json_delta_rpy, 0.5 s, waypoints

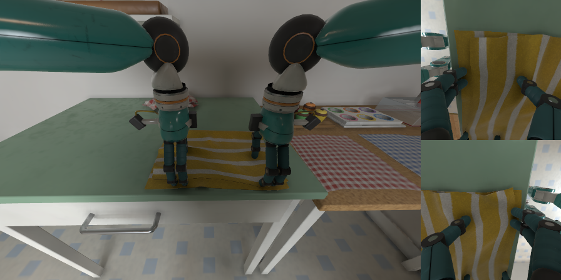R 430 -121 817, -1 0 -100, -100 -7 1, 70, tips 0 -45 145, 12 43 146, -12 42 146. L 439 69 816, -2 0 -100, 100 4 -2, 88, tips 0 55 145, 12 -50 147, -12 -50 146. Base. Head 0 36. Camera 195 0 1061, 81 0 -58, 0 -100 0

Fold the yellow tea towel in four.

{"right": {"position": {"x": -1.4, "y": -1.1, "z": -3.7}, "rotation": {"roll": -0.2, "pitch": 0.1, "yaw": 0.0}, "grip": 0.37, "thumb": {"thumb_x": 0.0, "thumb_y": 16.1, "thumb_z": -1.6}, "index": {"index_x": 0.0, "index_y": -11.6, "index_z": -0.6}, "middle": {"middle_x": 0.0, "middle_y": -11.8, "middle_z": -0.6}}, "left": {"position": {"x": -2.3, "y": 1.1, "z": -3.1}, "rotation": {"roll": 0.1, "pitch": 0.7, "yaw": 0.1}, "grip": 0.73, "thumb": {"thumb_x": 0.0, "thumb_y": 2.3, "thumb_z": 1.0}, "index": {"index_x": 0.0, "index_y": -1.2, "index_z": -0.1}, "middle": {"middle_x": 0.0, "middle_y": -1.3, "middle_z": -0.1}}, "base": {"forward": -0.1, "left": 0.1, "turn_left": 0.0}}
